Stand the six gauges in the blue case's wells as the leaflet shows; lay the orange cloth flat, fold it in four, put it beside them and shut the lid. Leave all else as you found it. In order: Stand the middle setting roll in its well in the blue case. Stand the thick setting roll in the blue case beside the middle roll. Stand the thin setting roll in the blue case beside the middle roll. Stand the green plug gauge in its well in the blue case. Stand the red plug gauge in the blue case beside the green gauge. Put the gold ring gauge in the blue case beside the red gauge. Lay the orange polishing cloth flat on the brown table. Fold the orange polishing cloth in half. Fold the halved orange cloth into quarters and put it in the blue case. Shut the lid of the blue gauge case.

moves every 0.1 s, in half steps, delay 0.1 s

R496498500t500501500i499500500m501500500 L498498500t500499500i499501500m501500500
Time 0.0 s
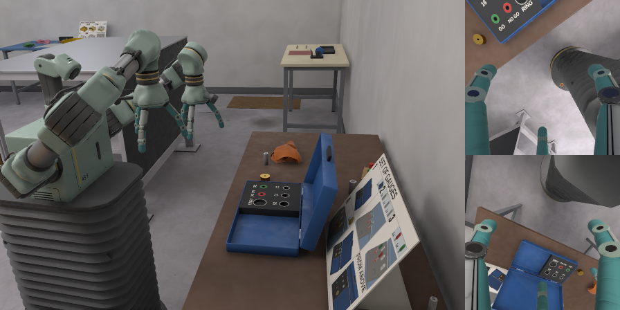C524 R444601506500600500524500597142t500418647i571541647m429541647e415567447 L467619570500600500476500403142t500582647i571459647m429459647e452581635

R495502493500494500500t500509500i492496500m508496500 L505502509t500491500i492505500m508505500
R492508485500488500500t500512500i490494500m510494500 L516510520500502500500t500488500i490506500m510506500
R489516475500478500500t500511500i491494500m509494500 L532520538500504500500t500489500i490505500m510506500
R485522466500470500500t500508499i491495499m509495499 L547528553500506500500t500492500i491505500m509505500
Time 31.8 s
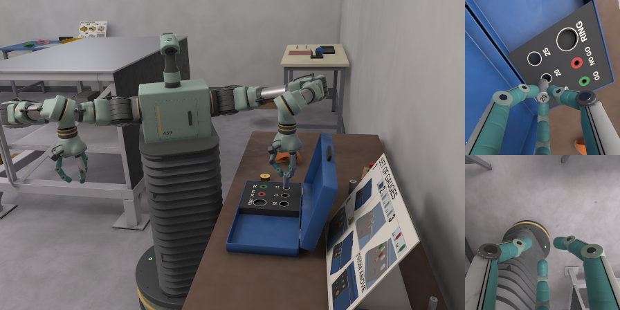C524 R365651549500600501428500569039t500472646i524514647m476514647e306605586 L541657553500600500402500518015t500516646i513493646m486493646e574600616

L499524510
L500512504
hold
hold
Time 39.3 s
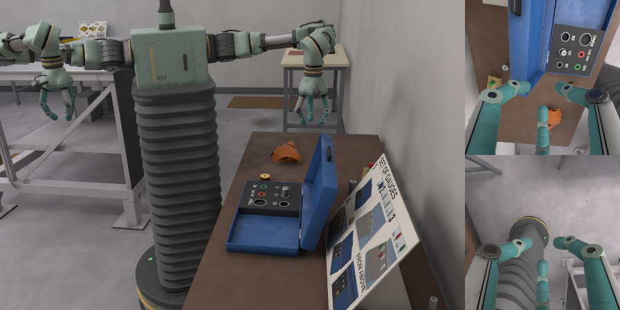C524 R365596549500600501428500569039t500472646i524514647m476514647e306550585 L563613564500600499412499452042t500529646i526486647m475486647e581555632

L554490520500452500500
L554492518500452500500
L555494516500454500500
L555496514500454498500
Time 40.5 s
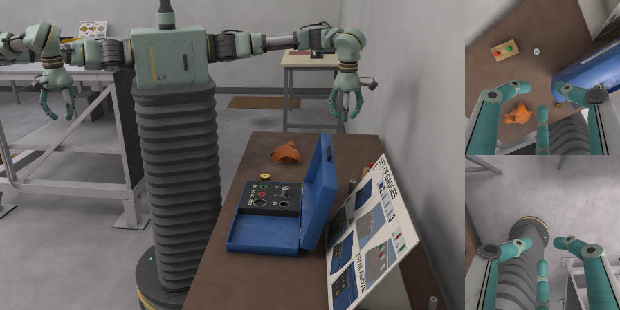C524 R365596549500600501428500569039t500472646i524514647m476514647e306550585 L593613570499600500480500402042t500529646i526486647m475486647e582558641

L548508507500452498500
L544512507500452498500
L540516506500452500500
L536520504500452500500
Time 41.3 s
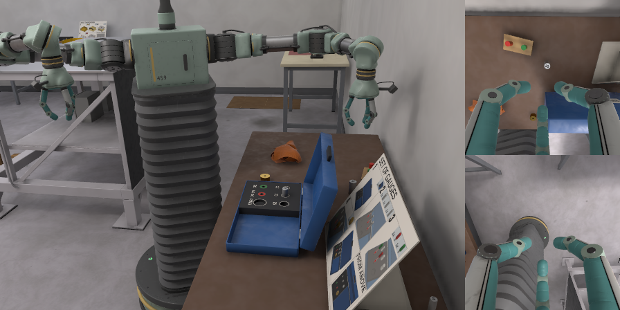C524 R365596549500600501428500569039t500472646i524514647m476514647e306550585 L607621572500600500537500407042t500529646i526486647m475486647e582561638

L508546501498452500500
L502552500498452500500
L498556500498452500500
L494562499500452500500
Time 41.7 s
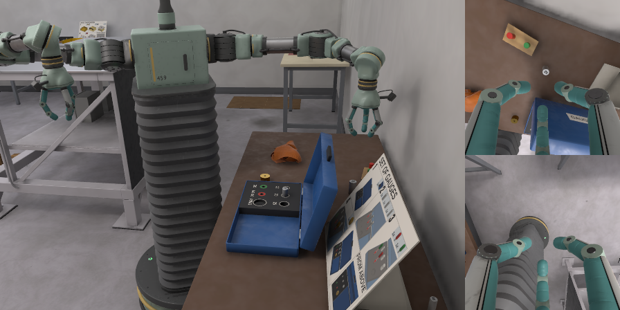C524 R365596549500600501428500569039t500472646i524514647m476514647e306550585 L608631571500600500565500424042t500529646i526486647m475486647e582565637

L492564499500452500500e498520486
L488568497500452498500e498518480
L486572497500452498500
L483576494500452500500
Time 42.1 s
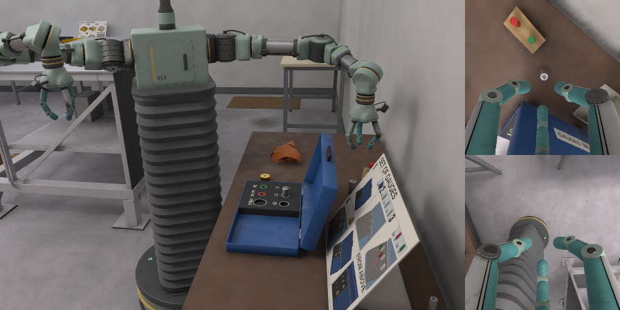C524 R365596549500600501428500569039t500472646i524514647m476514647e306550585 L607642571500600500582500443042t500529646i526486647m475486647e582567635

L483580494500454500500
L481582494498456500500
L479580492498460500500
L479568494498466500500
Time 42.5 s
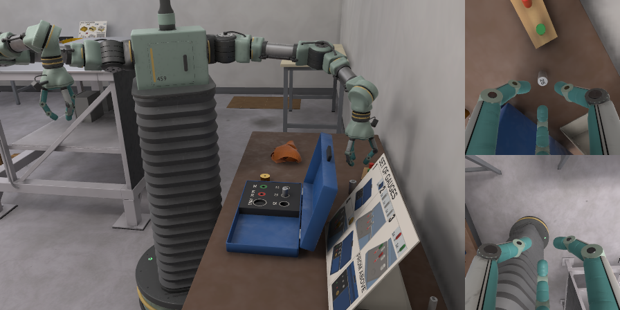C524 R365596549500600501428500569039t500472646i524514647m476514647e306551585 L604656569500600500595500467042t500529646i526486647m475486647e581573632

L483550494500474500500
L490528499
hold
L498500502
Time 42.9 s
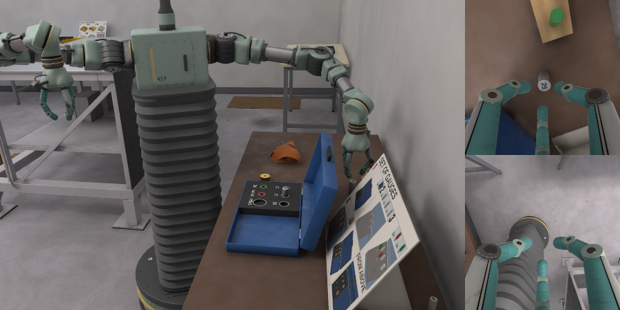C524 R365596549500600501428500569039t500472646i524514647m476514647e306551585 L602665568500600500598500482042t500529646i526486647m475486647e580578629

hold
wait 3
L496496502
hold
hold
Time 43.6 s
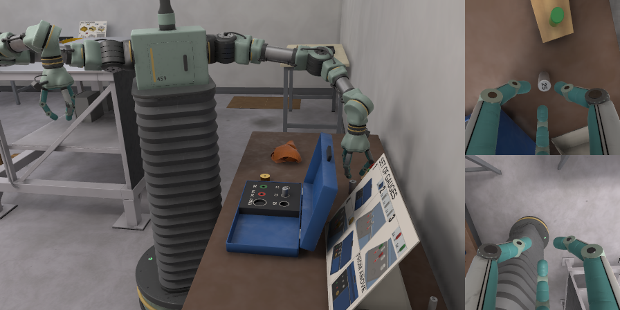C524 R365596549500600501428500569039t500472646i524514647m476514647e306551585 L602665568500600500598500481042t500529646i526486647m475486647e580578629

hold
L500510500
L502524498
L502538498
L502540500498498500500
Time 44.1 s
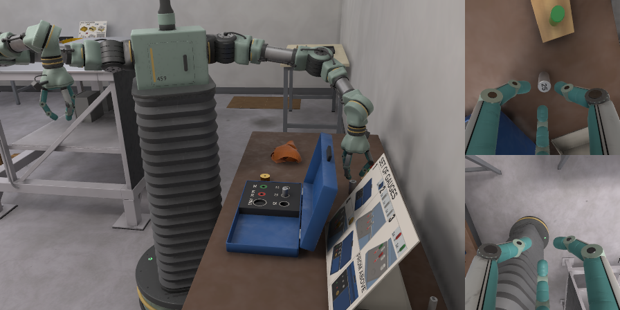C524 R365596549500600501428500569039t500472646i524514647m476514647e306551585 L602667568500600500598500481042t500529646i526486647m475486647e579579628

L502538502
L500532502
L498520502
hold
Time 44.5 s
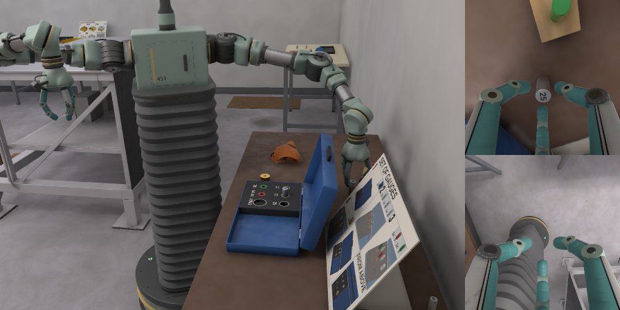C524 R365596549500600501428500569039t500472646i524514647m476514647e306551585 L602674567500600500598500482042t500529646i526486647m475486647e578583626

L498500502
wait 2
Lt500492500i492504500m508504500
Lt500499500i497501499m503501499
Lt500495498i491505497m508505497
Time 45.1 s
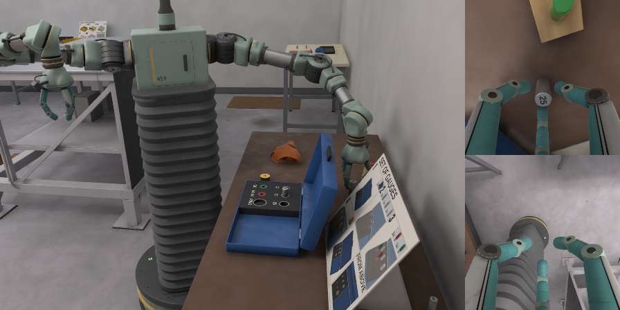C524 R365596549500600501428500569039t500472646i524514647m476514647e306551585 L602676568500600500598500482036t500526647i523487647m478487647e578583625

Lt500495500i495503500m505503500
Lt500496501m503502501
Li498501501m502501501
Lt500496500i498501500m502501500
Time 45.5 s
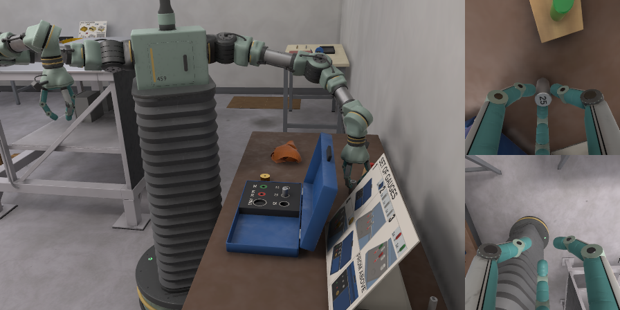C524 R365596549500600501428500569039t500472646i524514647m476514647e306551585 L602676568500600500598500482025t500522646i518490647m483490646e578583625

Lt500495498i494504497m506504497
Lt500491496i488507494m512507494
hold
L498488502i490505495m510506495
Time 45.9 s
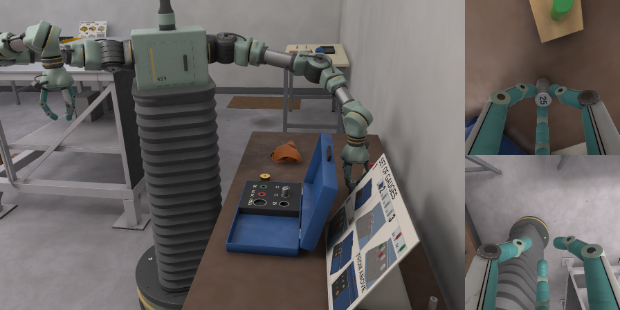C524 R365596549500600501428500569039t500472646i524514647m476514647e306551585 L602676568500600500598500482020t500519646i515492646m485491646e578583625

L498472502
L500450502
L502428504
L505414511t500492497i490506495m511506495
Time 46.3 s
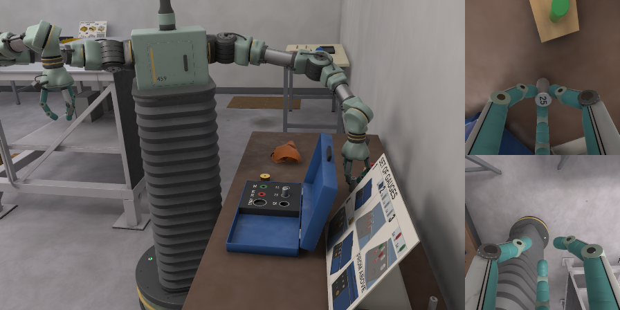C524 R365596549500600501428500569039t500472646i524514647m476514647e306551585 L603669568500600500598500482020t500519646i515491646m485491646e579580628

L508410519t500491496i488507494m512507494
L511420525t500490495i487507493m513508493
L511436525t500489495i486507492m514509492
L508458519
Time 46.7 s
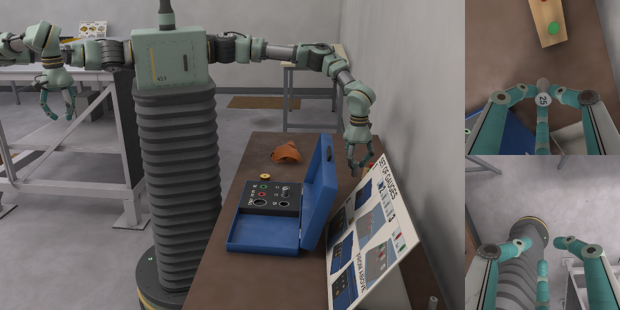C524 R365596549500600501428500569039t500472646i524514647m476514647e306551586 L604657570500600499598500482020t500519646i515492646m485491646e581575633

hold
L502490504
L498494502502500500500
hold
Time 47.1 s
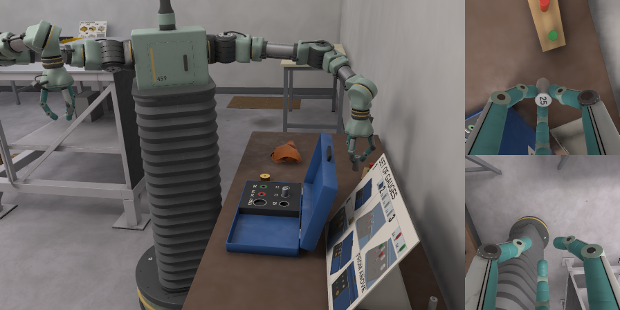C524 R365596549500600501428500569039t500472646i524514647m476514647e306551585 L605654572500600500598500482020t500519646i515491646m485491646e582573636

hold
hold
L499496510500494500500
L500496520500486500500
L500494536500474500500
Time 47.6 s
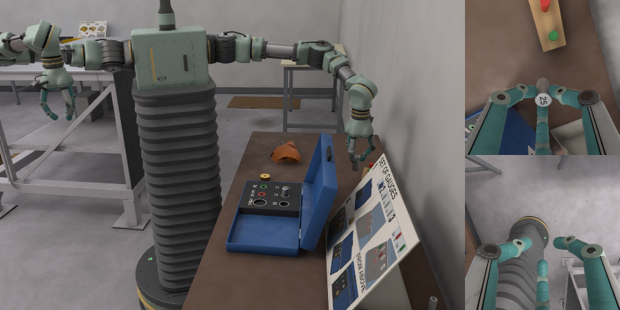C524 R365596549500600501428500569039t500472646i524514647m476514647e306551585 L605653572500600500598500483020t500519646i515491646m485491646e582573635

L499494548498464500500
L498492556498458500500
L498494558498454500500i487508493
L498494558500456500500
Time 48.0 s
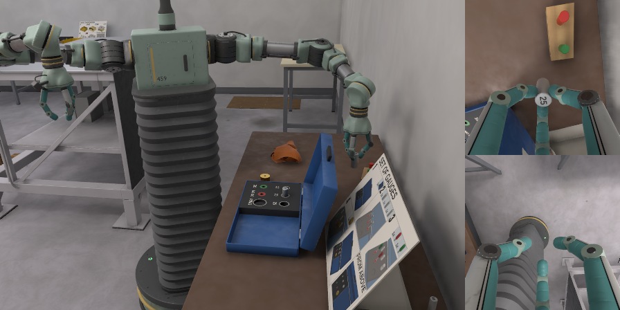C524 R365596549500600501428500569039t500472646i524514647m476514647e306551585 L605653579500600500600500502020t500519646i515491646m485491646e583572643

L498494554500458500500
L499494544500466500500
L499494532500474500500
L498494520
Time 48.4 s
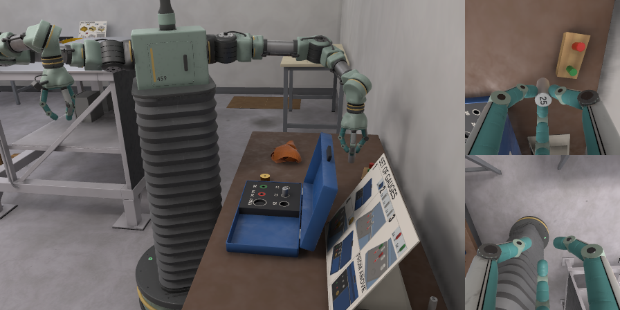C524 R365596549500600501428500569039t500472646i524514647m476514647e306551585 L606653589500600500596500527020t500519646i515492646m485491646e583570652

hold
L498496504500498500500
hold
hold
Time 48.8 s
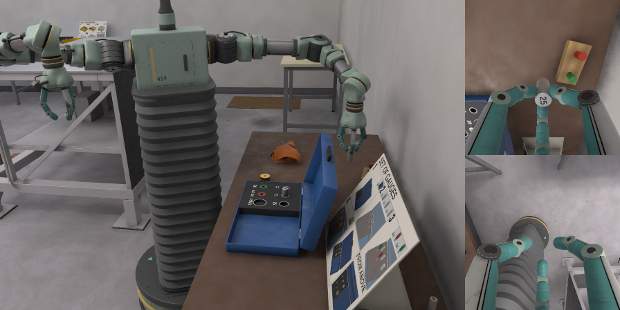C524 R365596549500600501428500569039t500472646i524514647m476514647e306551585 L606653591500600500594500533020t500519646i515492646m485491646e583570654

L479494512
L457494524
L427496541
L404496552
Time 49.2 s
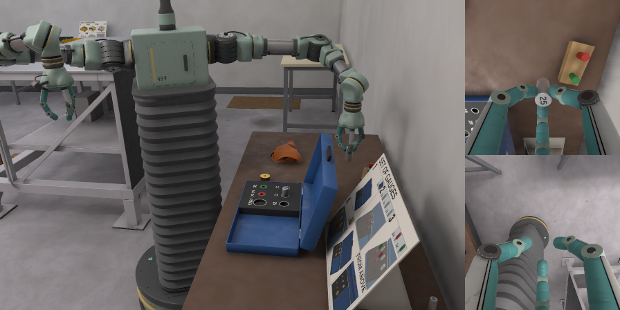C524 R365596549500600501428500569039t500472646i524514647m476514647e306551585 L603653592500600500594500533020t500519646i515492646m485491646e583570656

L387496562
L380496566
L378496567
L376496565
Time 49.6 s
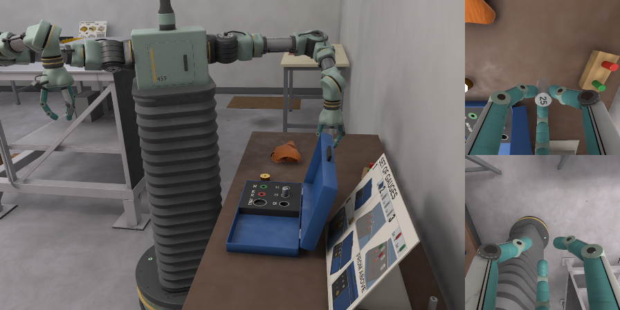C524 R365596549500600501428500569039t500472646i524514647m476514647e306551585 L585653602501600500594500533020t500519646i515492646m485491646e582567667

L375496563
L376498553
L384498512
L399498463502500502500
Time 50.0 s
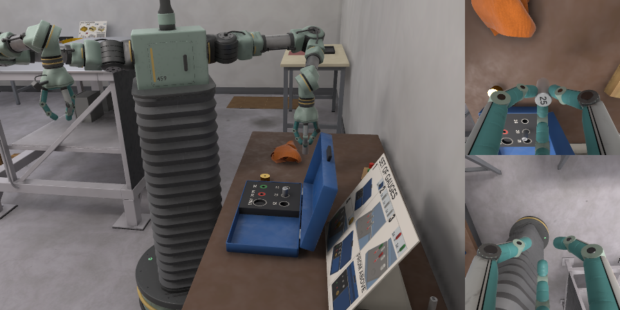C524 R365596549500600501428500569039t500472646i524514647m476514647e306551585 L564653612501600500594499533020t500519646i515492646m485491646e580564674

L427498412
L450498384e517534361
L468498370
L472496366
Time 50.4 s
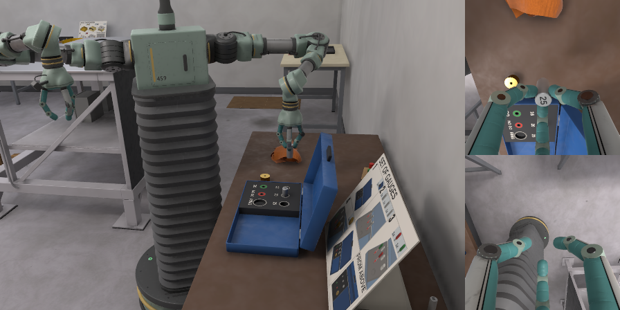C524 R365596549500600501428500569039t500472646i524514647m476514647e306551585 L549653601500600501594500533020t500519646i515492646m485491646e583570658

L472496368
L472496368
L472496368
L472496366
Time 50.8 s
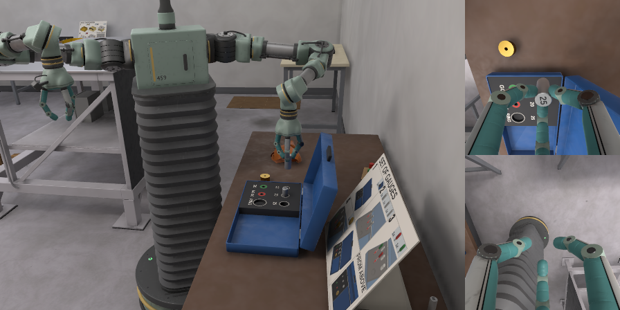C524 R365596549500600501428500569039t500472646i524514647m476514647e306550585 L544654575500600501594500533020t500519646i515492646m485491646e580575629

L472496368498500500500
L474500370e450508382
L476518387
L481538410
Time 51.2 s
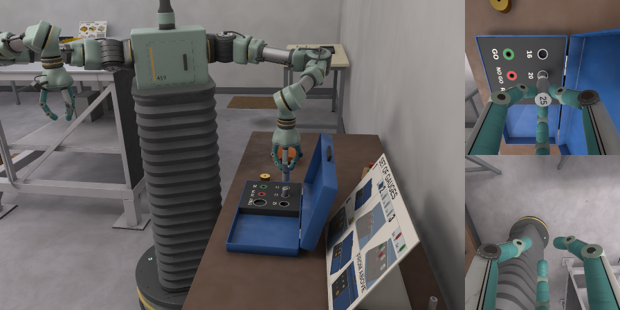C524 R365596549500600501428500569039t500472646i524514647m476514647e306550585 L540654554500600501594500533020t500519646i515492646m485491646e574577613

L488552444
L495550473
L499534494
hold
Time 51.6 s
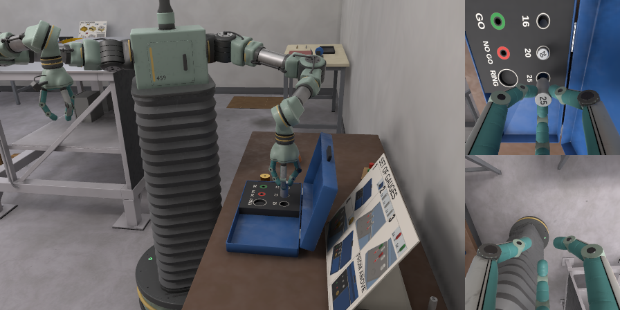C524 R365596549500600501428500569039t500472646i524514647m476514647e306550586 L538662541500600501594500533020t500519646i515492646m485491646e567581602

hold
hold
hold
hold
hold
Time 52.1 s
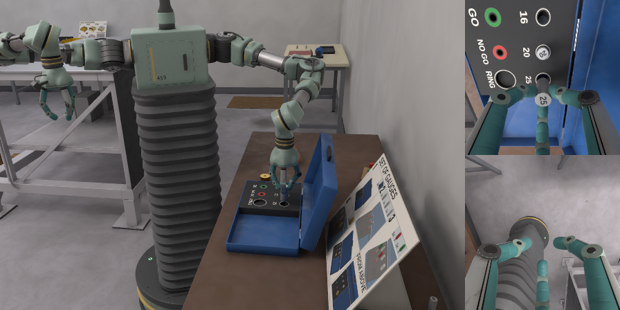C524 R365596549500600501428500569039t500472646i524514647m476514647e306550586 L538664541500600500594500533020t500519646i515492646m485491646e567583602

L502496504
hold
hold
hold
L500506502
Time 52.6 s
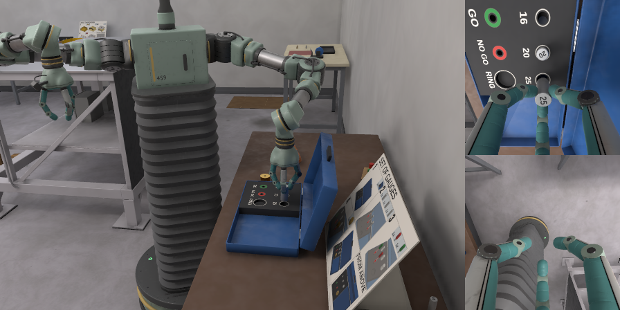C524 R365596549500600501428500569039t500472646i524514647m476514647e306550586 L538664541500600500594500533020t500519646i515492646m485491646e567582602

L500516502
L500522502
L500522502
L500522502i487507494m514510492
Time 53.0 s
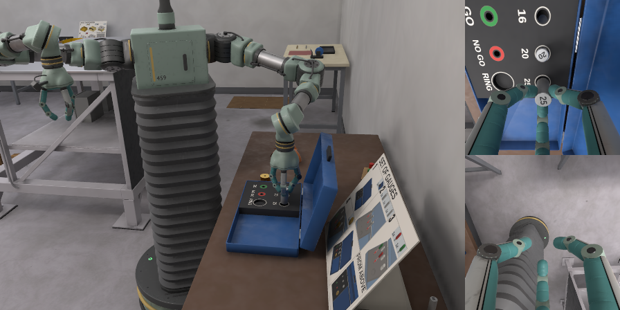C524 R365596549500600501428500569039t500472646i524514647m476514647e306550586 L538667541500600500594500533020t500519646i515492646m485491646e567584602

L500526502
L500528502
L500528502
L500518502
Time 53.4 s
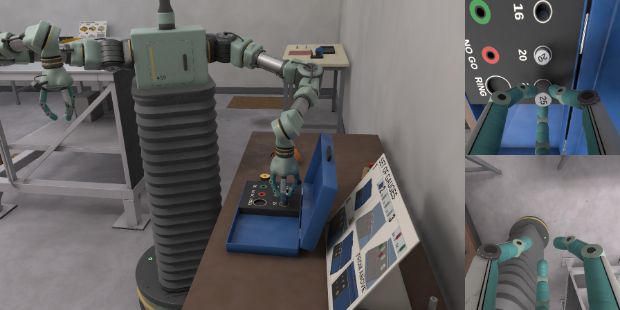C524 R365596549500600501428500569039t500472646i524514647m476514647e306550586 L538672541500600500594500533020t500519646i515492646m485492646e566587601

hold
hold
hold
R500498502500508500500t500501500i497498499m503498499 L500498504t500495498i493504497m507505496
R500498502500516500500t500506498i491495497m509495497 L500496502t500499500i499500500m501500500
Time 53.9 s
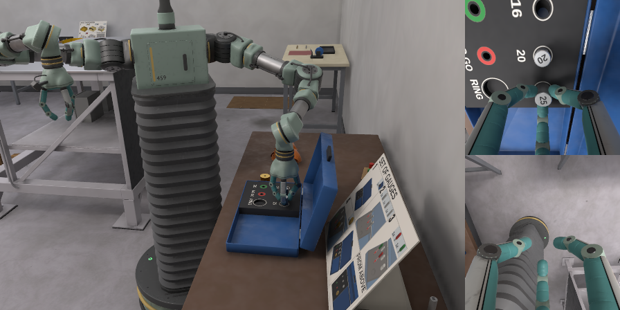C524 R365596549500600501428500569039t500472646i524514647m476514647e306550586 L538674541500600500594500533019t500519646i515492646m485492646e565588601

R500496502500528500500t500502500i497498499m503498499 L500480502t500501500i501499500m499499500
R500496504500536500500t500507498i491495497m509495497 L500456504t500503500i503499500m498499500
R500496504500544500500t500499501i503502501m497502501 L497424508t500504499i503498499m497499499
R500498504500546502500 L488402519t500508500i509495500m493496500
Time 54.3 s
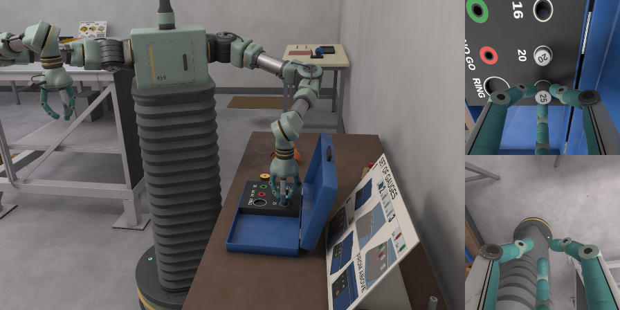C524 R365596549500600501438500579028t500476646i518511645m482511645e306551586 L538672541500600500594500533024t500521647i516490647m483490646e566587601

R502498504498548502500 L467408545m492495500
R502498502498548502500 L446426575
R502498502498548500500 L432448595
R500498502500548500500i501500501m499500501 L425458603e516484524
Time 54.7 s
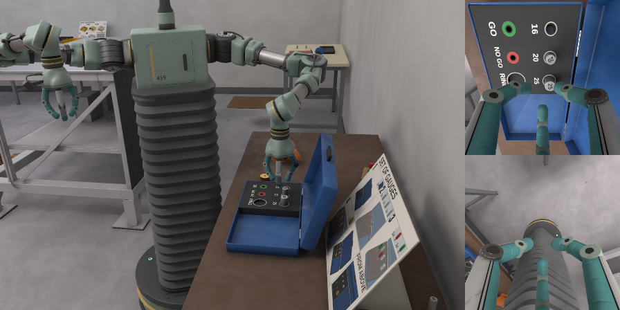C524 R365596549500600500463500593033t500475646i521512646m479512646e306551585 L533657547500600500594500533040t500529647i524486647m476487646e570579605

R500496502500548500500 L425464601e510486515
R500498502500548500500 L430468595
R500498502500546500500 L443474578
R500498502500542500500 L460480558
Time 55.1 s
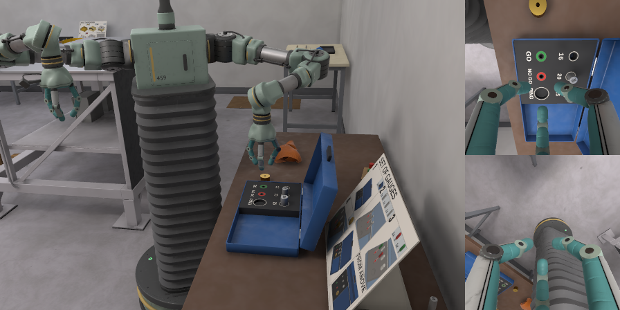C524 R365596549500600500491500600034t500475646i522512647m478512647e306552585 L520650565500600499594500533042t500529647i525486647m475486646e573577609

R502496502500536500500 L476488534
R502496502500526500500
R502498502500516500500
hold
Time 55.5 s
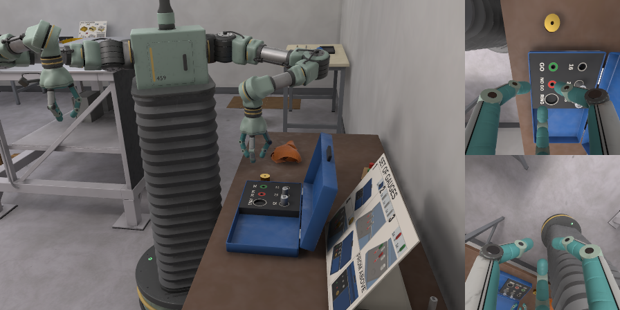C524 R365596549500600500514500599034t500475646i522512647m478512647e306552585 L514648572500600500594500533042t500529647i525486647m475486646e573577610

hold
hold
hold
B501497504
B504493511
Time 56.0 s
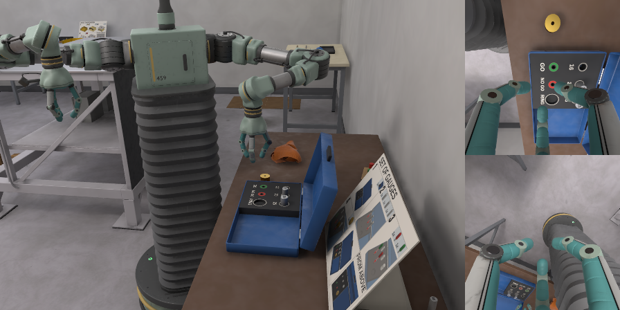C524 R365596549500600500517500598034t500475646i522512647m478512647e306553585 L514648572500600500594500533042t500529647i525486647m475486646e573577610

B507488521
B510483529
R496500498 B513477537
B516472544
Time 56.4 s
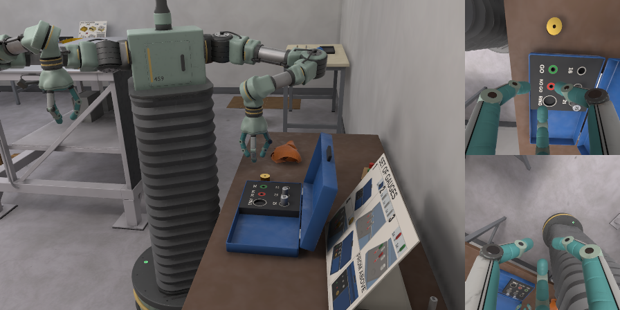C524 R367596541500600500511500599034t500475646i522512647m478512647e306552574 L515648573500600500592500539042t500529647i525486647m475486646e571577613

B518469552
B521465559
B523462565
B526458570
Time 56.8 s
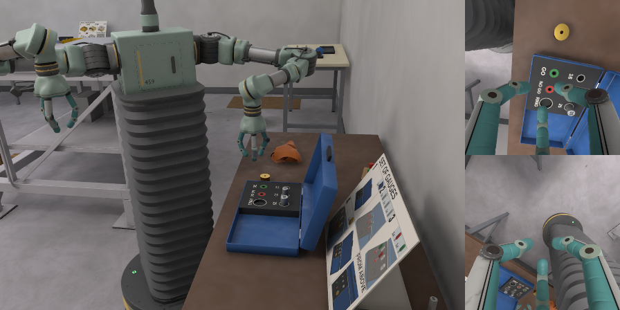C524 R373596520500600500495500600034t500475646i522512647m478512647e308552546 L514648576500600500585500553042t500529647i525486647m475486646e564577623

B527456575
B529453579
B530452582
B532450585
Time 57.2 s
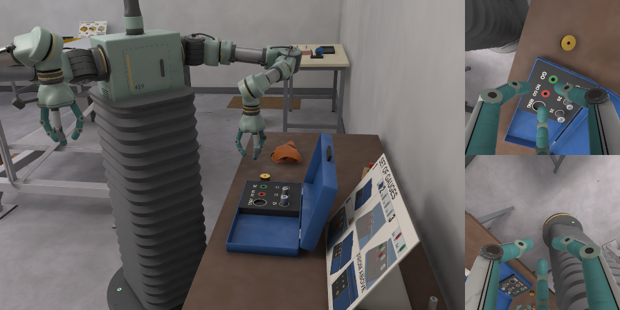C524 R388596494500600500474500596034t500475646i522512647m478512647e318552506 L513648579500600500571500570042t500529647i525486647m475486646e552577636

B532450587
B532449587
B532449587
B532449586
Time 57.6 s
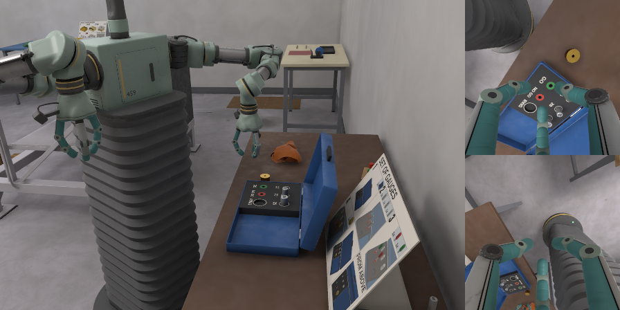C524 R410596468500600500450500587034t500475646i522512647m478512647e339552464 L511648582500600500552500586042t500529647i525486647m475486646e534577647

B531451584
B530453581
R500496504498500500500 B529455577
B527457573
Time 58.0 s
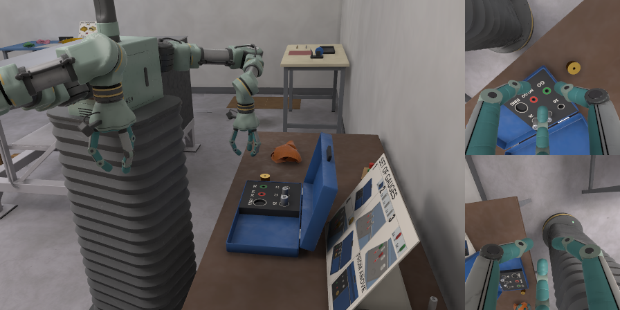C524 R438596450500600501431499573034t500475646i522512647m478512647e371552428 L508648584500600500530500596042t500529647i525486647m475486646e515577653

B525460568
B522463562
B519467555
B517471548
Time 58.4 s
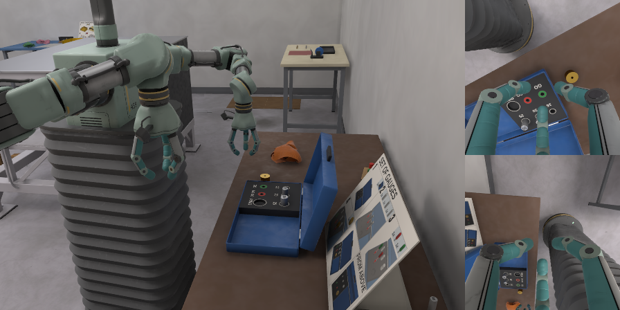C524 R463596440500600500419500558034t500475646i522512647m478512647e402552405 L506648586500600500511500599042t500529647i525486647m475486646e499577655

B514476541
B511480533
B508485525
B506490516
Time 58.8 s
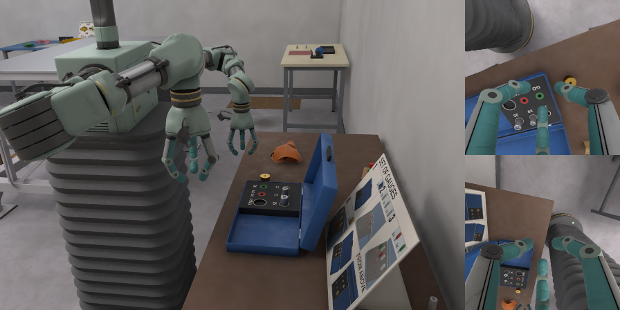C524 R479596437500600500412500548034t500475646i522512647m478512647e426552393 L505648586500600500499500600042t500529647i525486647m475486646e487577654

B503495508
B499496504
B496490507
B493481514
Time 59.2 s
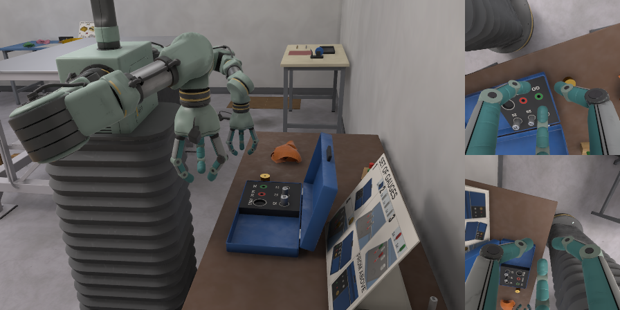C524 R481596437500600500411500546034t500475646i522512647m478512647e429552392 L504648587500600500497500600042t500529647i525486647m475486646e486577654

B490472522
B487463528
B484455534
B482449539
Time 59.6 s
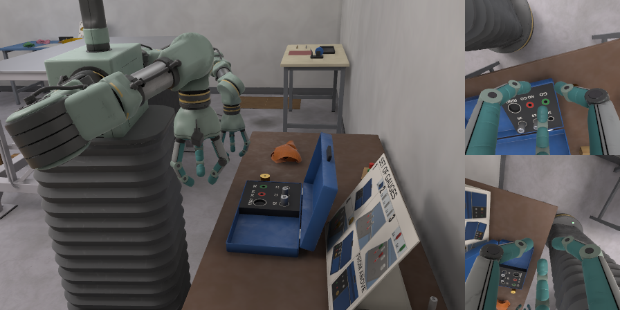C524 R481596430500600499408500540034t500475646i522512647m478512647e431553383 L495648581500600500490500600042t500529647i525486647m475486646e475577648

B481444543
B480439546
R500498502 B479435549
B478433550
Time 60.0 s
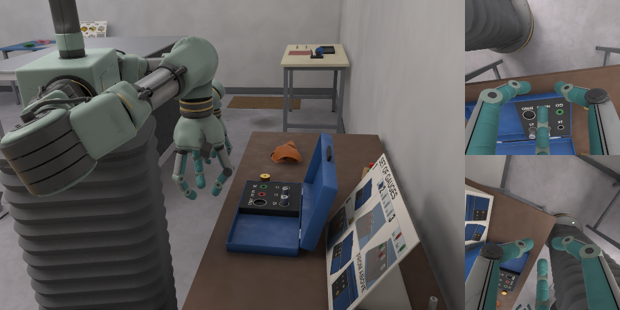C524 R484596418500600499404500528034t500475646i522512647m478512647e440552366 L478648569500600500478500598042t500529647i525486647m475486646e450577633

B478433551
B478433551
B479435550
B479438547
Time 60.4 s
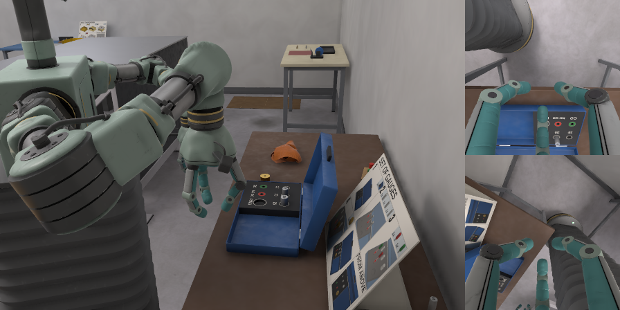C524 R489596403500600500401500514034t500475646i522512647m478512647e454552346 L461648551500600500464500593042t500529647i525486647m475486646e424577612

B481442544
B482447540
B484454535
B486462529
